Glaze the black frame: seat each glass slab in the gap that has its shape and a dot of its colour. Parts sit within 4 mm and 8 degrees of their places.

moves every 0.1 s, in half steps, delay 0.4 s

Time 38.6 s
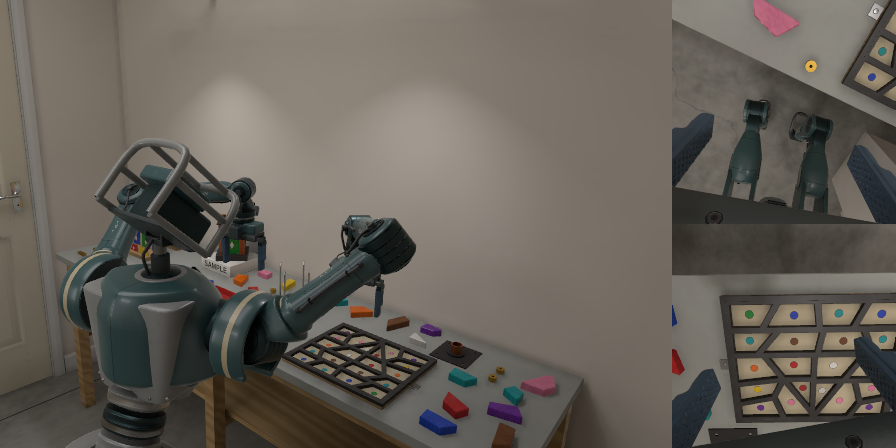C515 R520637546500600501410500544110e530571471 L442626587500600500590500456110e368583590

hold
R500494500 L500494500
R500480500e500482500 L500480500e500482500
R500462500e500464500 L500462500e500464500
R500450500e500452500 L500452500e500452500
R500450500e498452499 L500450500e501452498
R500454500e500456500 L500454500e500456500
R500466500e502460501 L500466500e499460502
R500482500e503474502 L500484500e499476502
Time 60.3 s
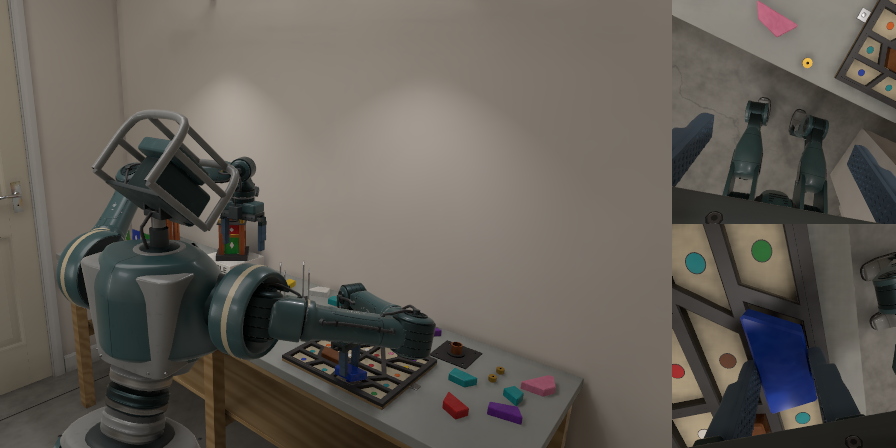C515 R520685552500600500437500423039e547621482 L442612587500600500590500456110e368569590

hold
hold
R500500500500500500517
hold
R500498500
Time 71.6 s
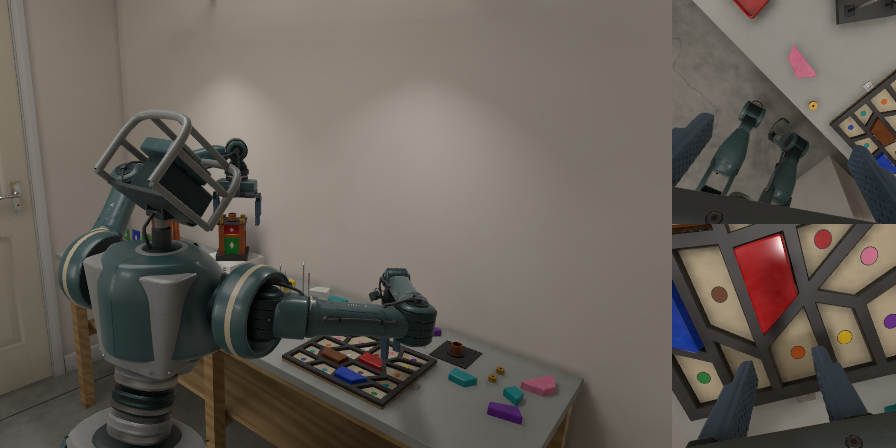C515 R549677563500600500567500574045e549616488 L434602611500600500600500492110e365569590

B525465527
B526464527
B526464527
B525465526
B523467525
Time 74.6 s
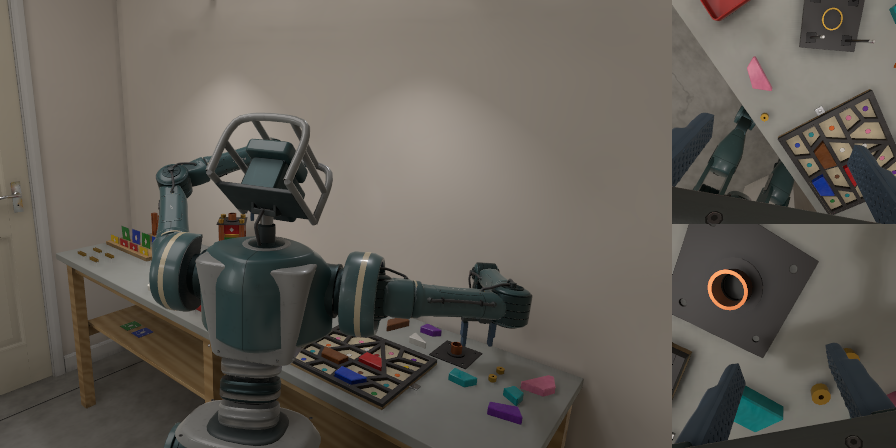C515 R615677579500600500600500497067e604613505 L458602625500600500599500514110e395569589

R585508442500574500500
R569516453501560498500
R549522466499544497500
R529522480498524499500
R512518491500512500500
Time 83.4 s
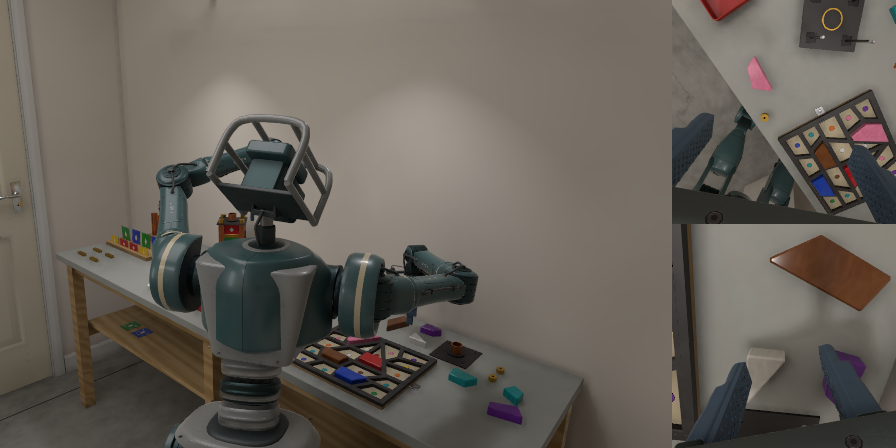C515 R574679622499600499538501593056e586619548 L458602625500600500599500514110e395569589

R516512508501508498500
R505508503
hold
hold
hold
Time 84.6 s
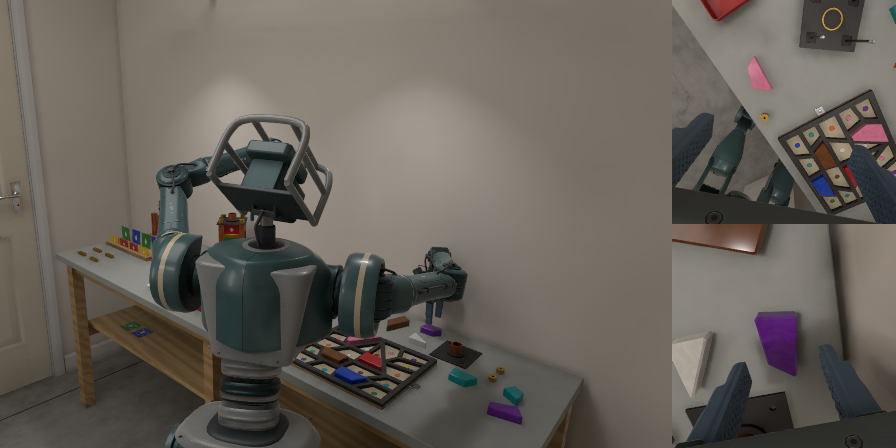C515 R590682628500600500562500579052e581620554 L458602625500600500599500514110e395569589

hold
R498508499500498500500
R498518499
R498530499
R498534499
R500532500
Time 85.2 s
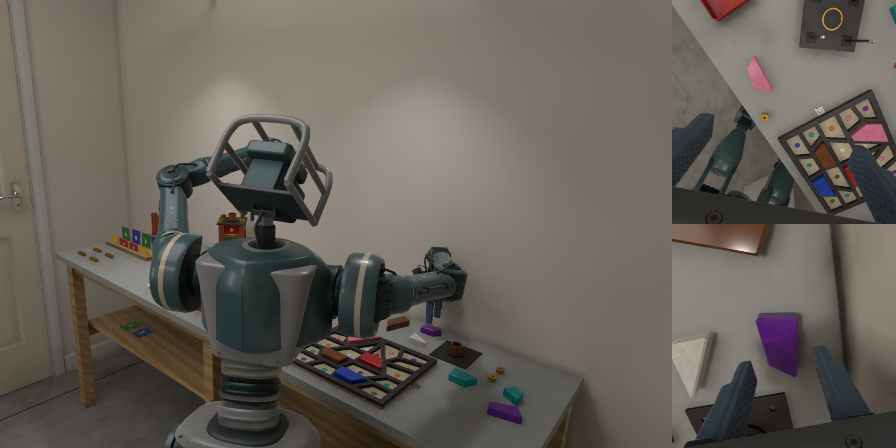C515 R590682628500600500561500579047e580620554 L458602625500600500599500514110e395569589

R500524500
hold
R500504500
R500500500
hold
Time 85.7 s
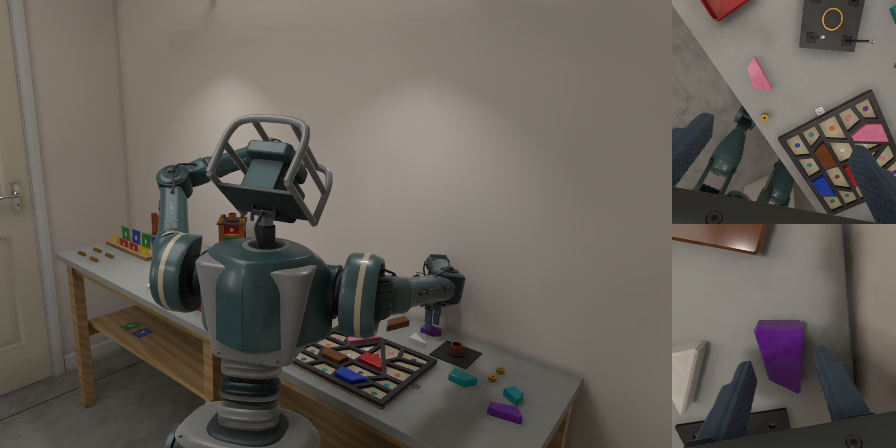C515 R589689628500600500561500580047e579623554 L458602625500600500599500514110e395569589

R500500500500500500460
R500500500500500500460
R500500500500500500460
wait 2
R500500500500500500460
R500500500500500500466
hold
R500498500
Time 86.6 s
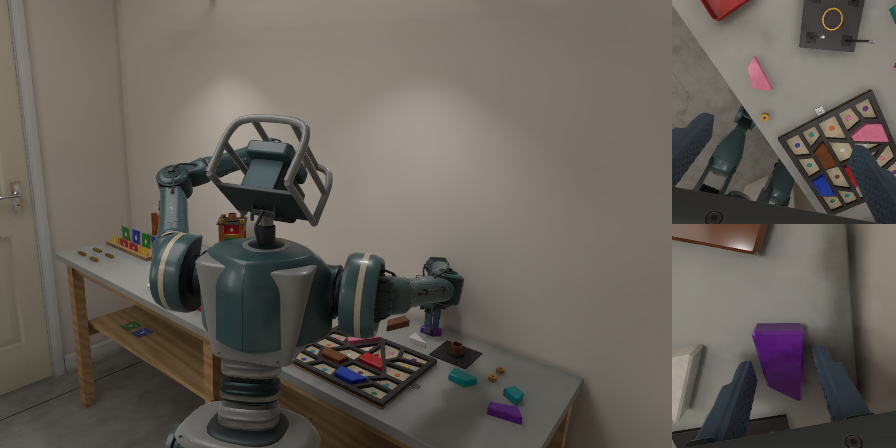C515 R589691628500600500560500580043e579623555 L458602625500600500599500514110e395569589

R494490499500498500500
R482478499
R455460496500496500500
R428446491500496500500
R395444488500492500500
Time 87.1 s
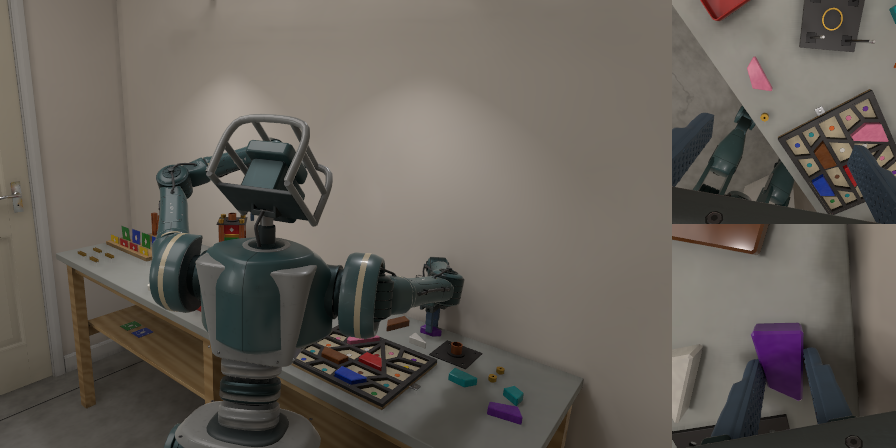C515 R589691628500600500560500580032e579623555 L458602625500600500599500514110e395569589

R372450483499490502500
R358466484497490501500
R356482483498490499500
R355494484500490500500
R362498484499490502500e460500534
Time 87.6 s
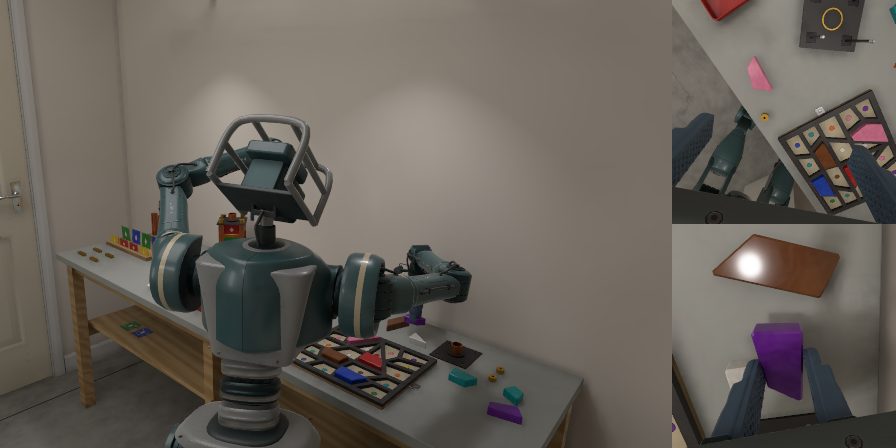C515 R571679626500600501556499583032e583620552 L458602625500600500599500514110e395569589

R377508486499492502500e456504534
R399516490500492500500e459508529
R430530492
R458536496500496500500
R480532497
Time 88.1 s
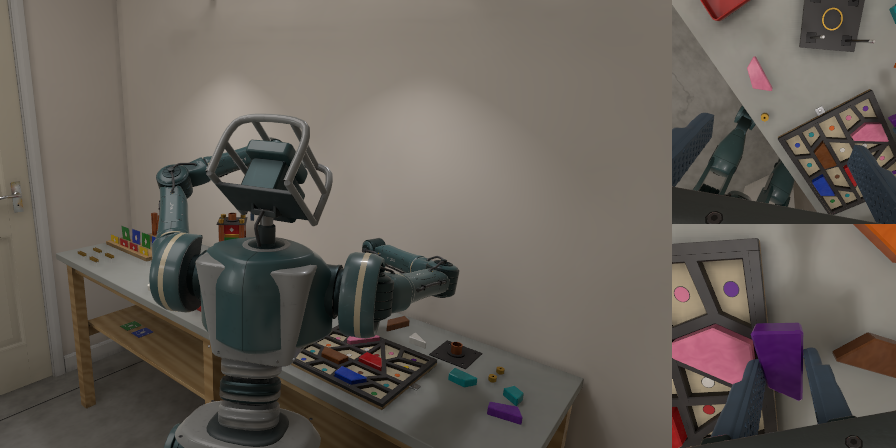C515 R535675622500600500549500587032e576619558 L458602625500600500599500514110e395569589

R494522499
R500512500
hold
hold
hold
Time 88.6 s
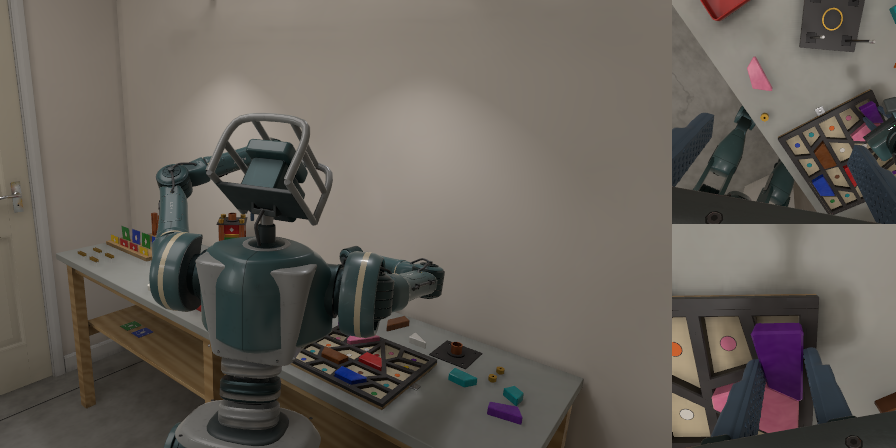C515 R521683621500600500545500589032e568622563 L458602625500600500599500514110e395569589

R498504499500502500500
R498508499
R498514499500502500500
R500518500
R500518500
R500512500
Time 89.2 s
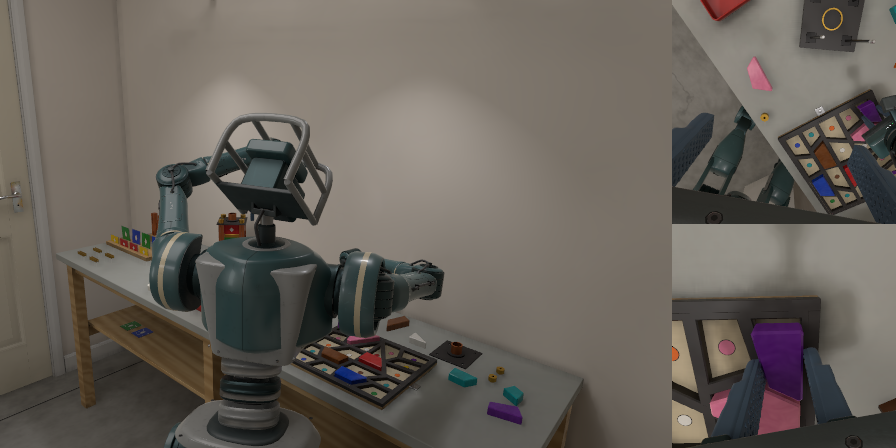C515 R521684621500600500546500589032e568623563 L458602625500600500599500514110e395569589

R500506500
hold
hold
R500502500500500500521
R500500500
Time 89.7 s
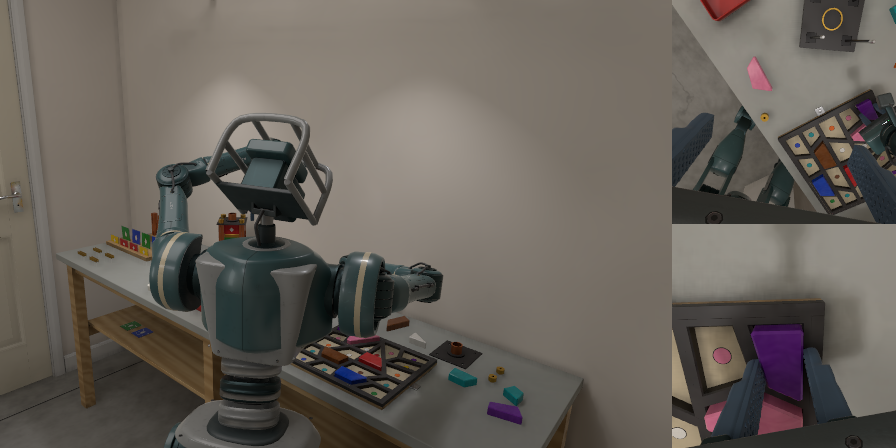C515 R520688621500600500547500588032e568625563 L458602625500600500599500514110e395569589

hold
R500496500
R498490499
R501484498
R505472496
R512462491500502500500
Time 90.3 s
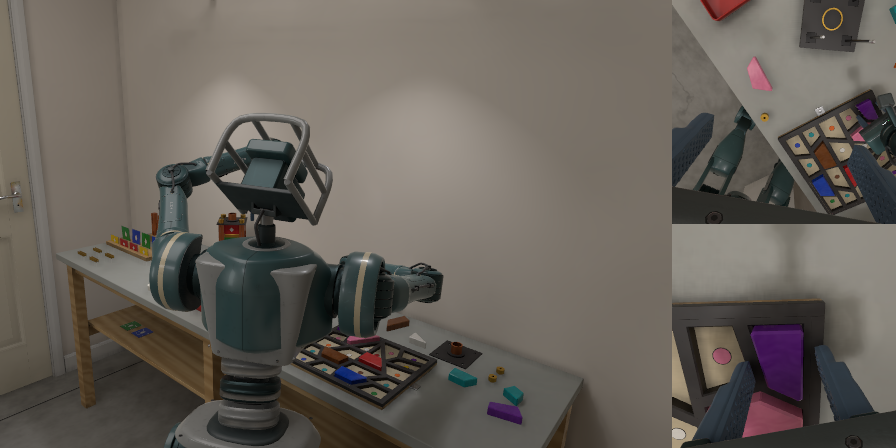C515 R521688621500600500547500588053e568625563 L458602625500600500599500514110e395569589

R532464475500504500500
R554474458500506500500
R578486437499508502500
R592494425499510502500
R601500419497512501500
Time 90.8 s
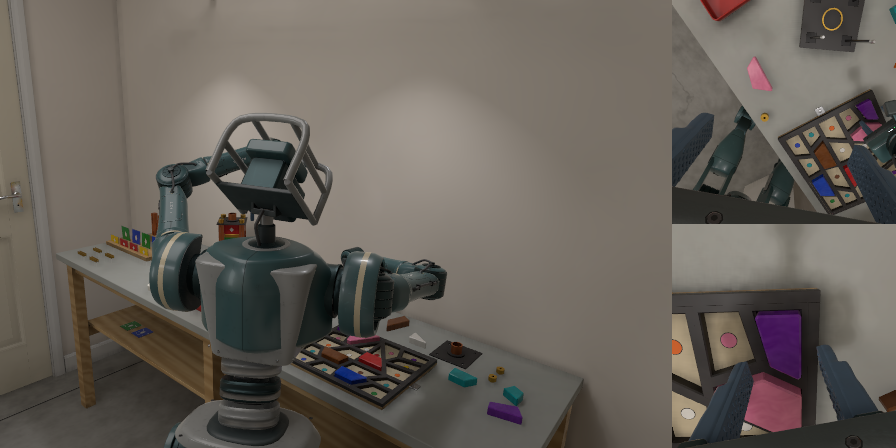C515 R522682619500600500547500588053e570623562 L457602625500600500599500514110e395569589

R603502415498512499500
R606502415498512499500
R605500416499512502500
R604500418499512502500
R603500415500512500500
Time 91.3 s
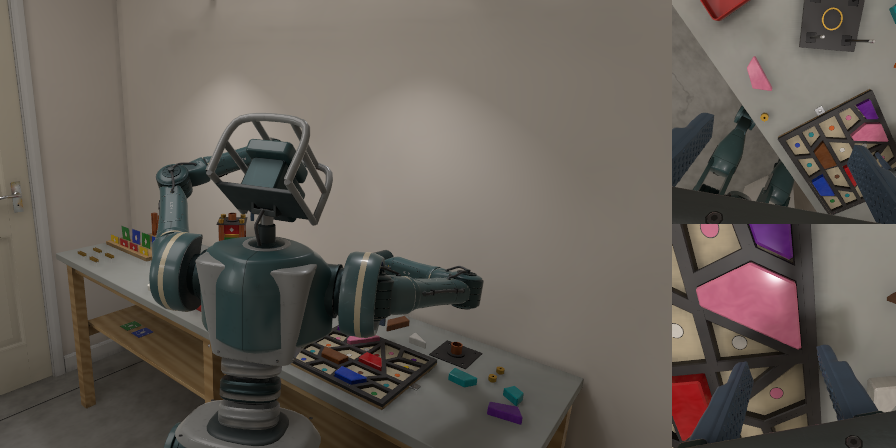C515 R544679602500600500555500584053e588620545 L458602625500600500599500514110e395569589

R603502415498512499500
R604500418497512501500
R598502424499512502500
R590504429500510500500
R572510443500508500500
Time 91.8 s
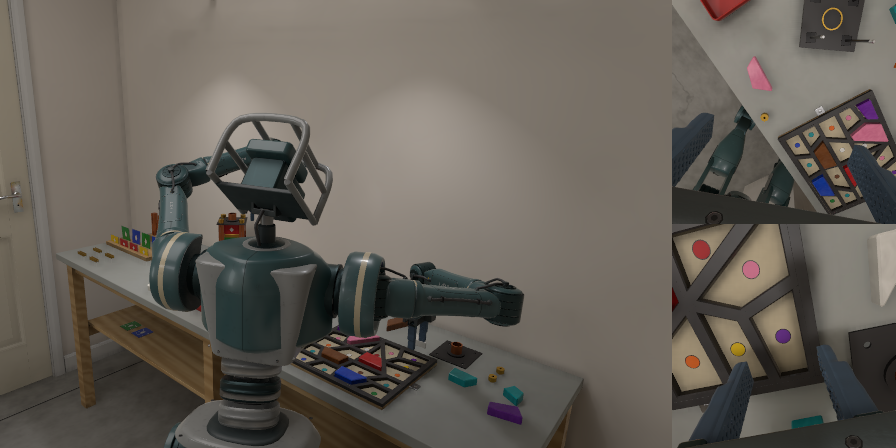C515 R569679582500600501563500578053e602616514 L458602625500600500599500514110e395569589

R553514460500506500500
R531516477
R514512488
R505506496
hold
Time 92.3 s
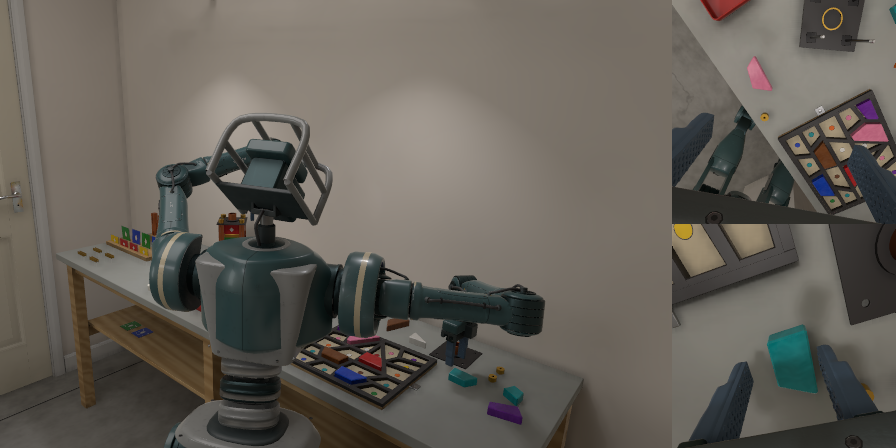C515 R595680561499600500570500571053e603609489 L458602625500600500599500514110e395569589

hold
R502508501
R502518501
R503530499500502500500
R502534501
R500530500
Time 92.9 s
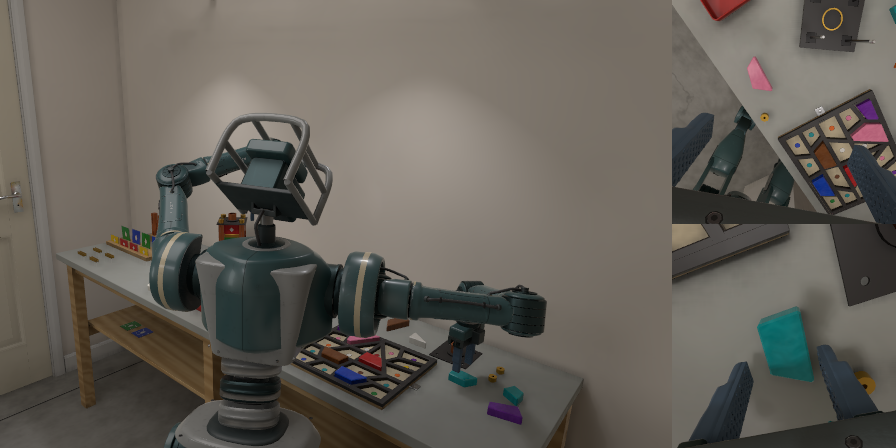C515 R598682559500600500570500571053e603608486 L458602625500600500599500514110e395569589

R500522500
R500512500
R500504500
hold
hold
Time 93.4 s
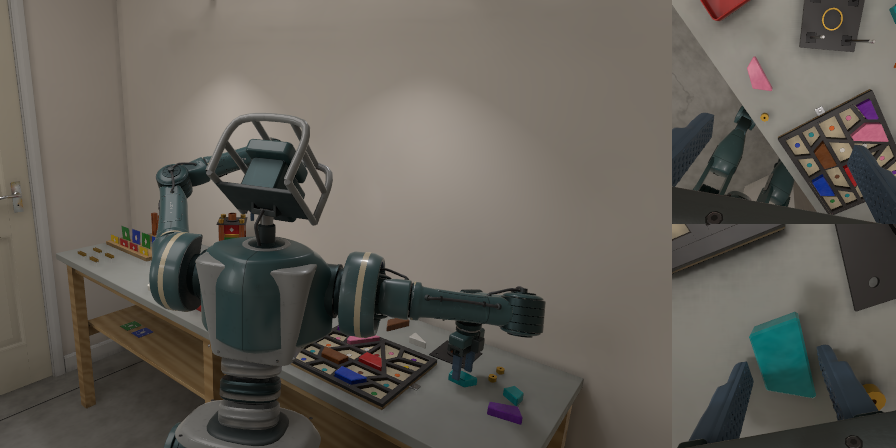C515 R598689559500600500571500570053e603610488 L458602625500600500599500514110e395569589

R500500500500500500460
R500500500500500500460
R500500500500500500460
R500500500500500500460
hold
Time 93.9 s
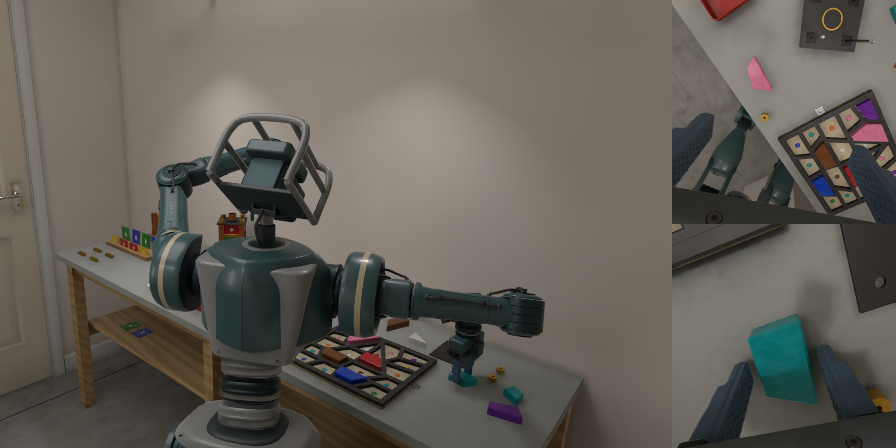C515 R598691559500600500571500570053e603610488 L458602625500600500599500514110e395569589

hold
R500494500
R499484502500498500500
R492468502500492500500
R480454502500482500500
R461444502500462500500
R440446503500442500500
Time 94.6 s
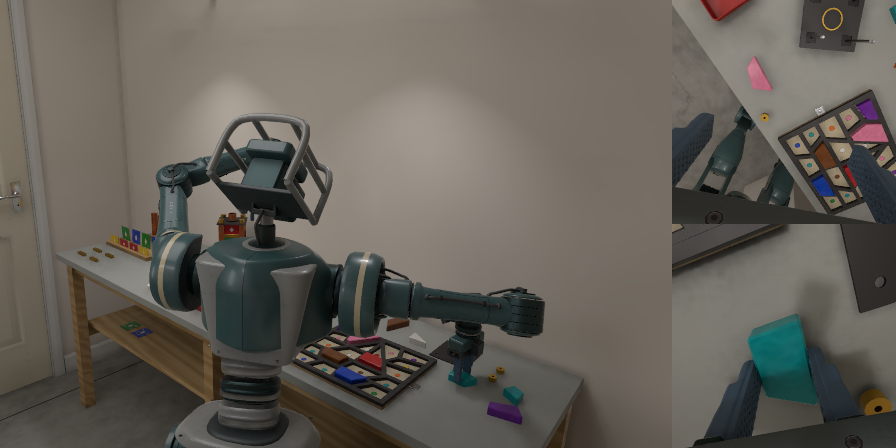C515 R598690559500600500571500570039e603610488 L458602625500600500599500514110e395569589

R422458504500424500500
R411474504499412502500
R405488506499408502500
R405496506499408502500
R405498506501406503500e504510554
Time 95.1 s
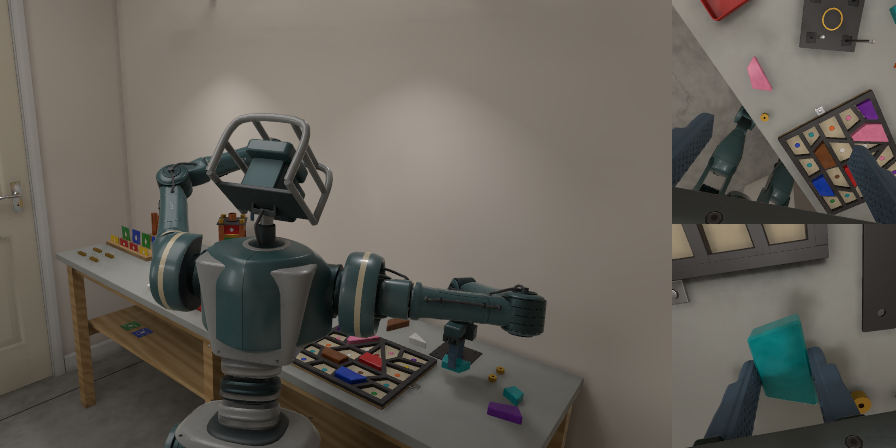C515 R591679559500600500550500586039e603608487 L458602625500600500599500514110e395569589

R405500506501406503500
R405498506502406501500
R405500503500406500500
R406498504500408500500
R407500507499408502500
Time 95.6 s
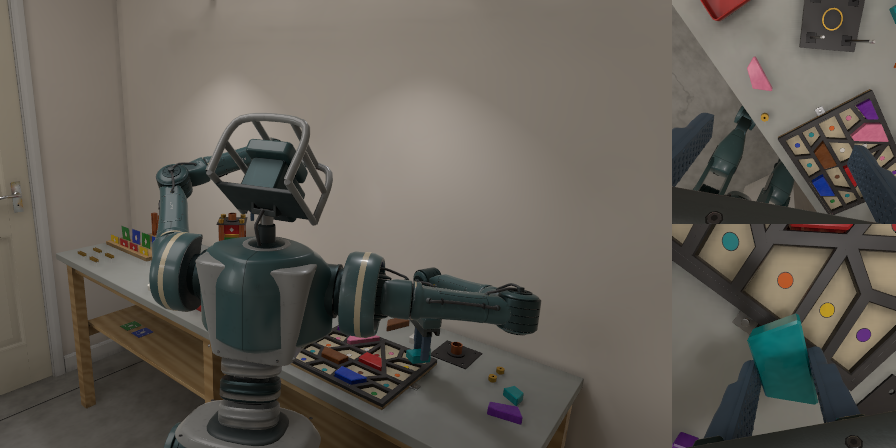C515 R566676561500600500470500596039e604612497 L458602625500600500599500514110e395569589

R405500506499406502500
R406500504499406502500
R405498506502406501500e455512601
R407498507500408500500
R410504506500410500500
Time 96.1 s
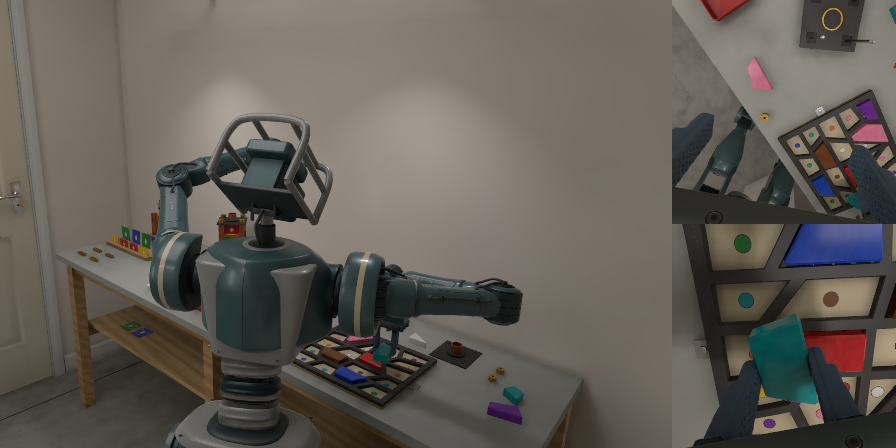C515 R541676563500600500409500541039e601617518 L458602625500600500599500514110e395569589

R415512505499416502500
R428522503499428502500
R444532503499444502500
R463534503500464500500
R481528500502480501500
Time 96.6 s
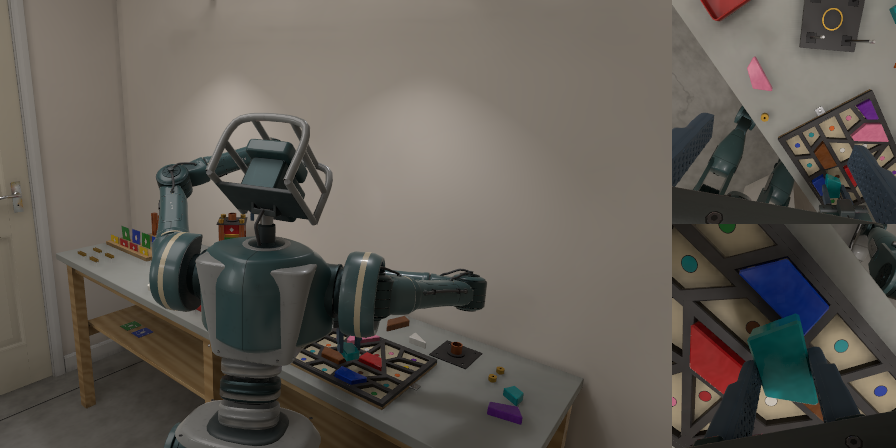C515 R516676564501600500409501458039e588621544 L457602625500600500599500514110e395569589

R493516500
R498506499500498500500
R500502500
hold
hold
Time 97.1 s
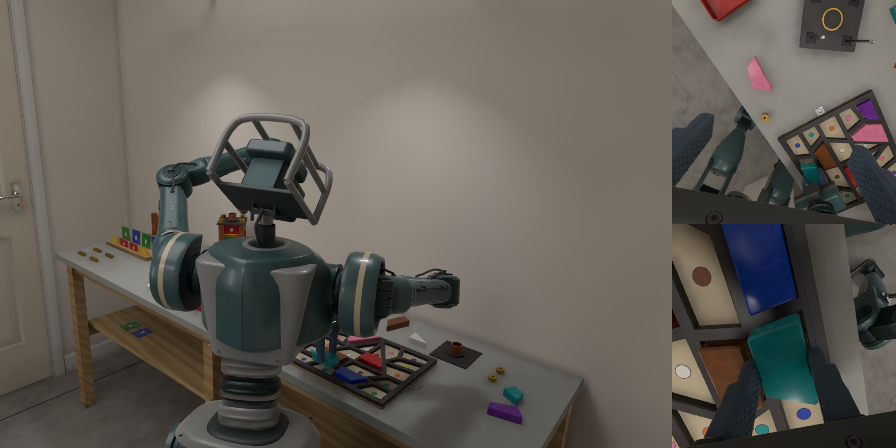C515 R503683565500600500436500423039e577626555 L457602625500600500599500514110e395569589

R499500502
R496502502500502500500
R495504501
R496506502500502500500
R499512502
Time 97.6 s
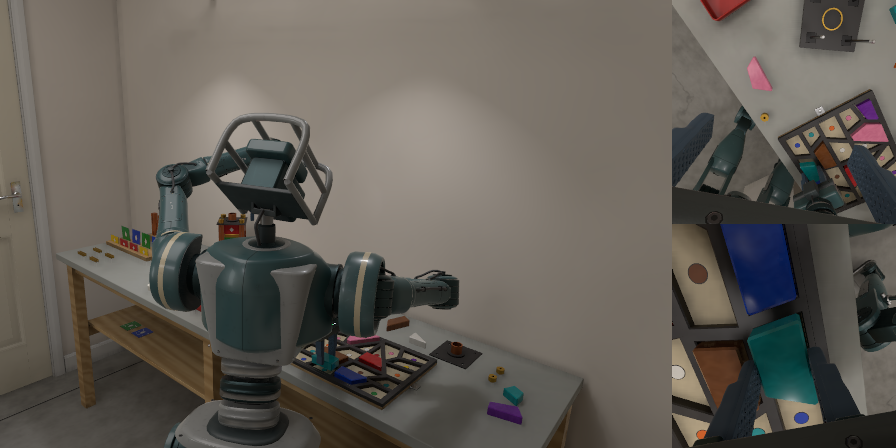C515 R503684565500600500437500422039e577627555 L458602625500600500599500514110e395569589

R500516500
R501516498
R500514500
hold
hold
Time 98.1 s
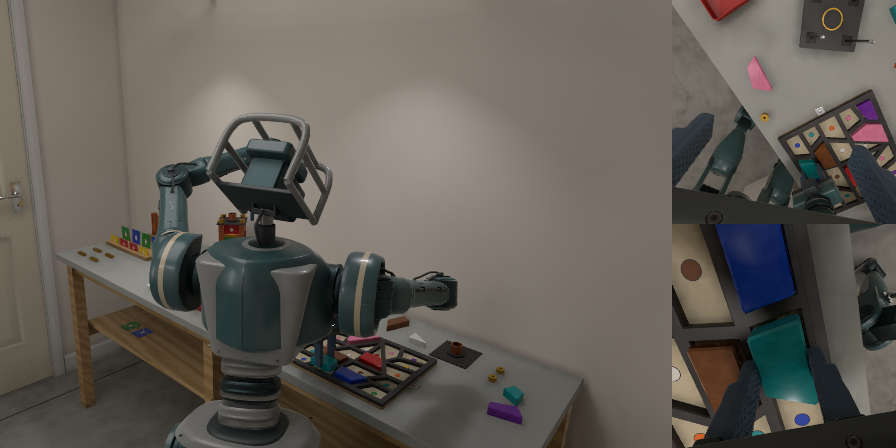C515 R502687565500600500436500423039e576628555 L458602625500600500599500514110e395569589

hold
R500502500500500500510
R500502500500500500504
hold
hold
R500494500
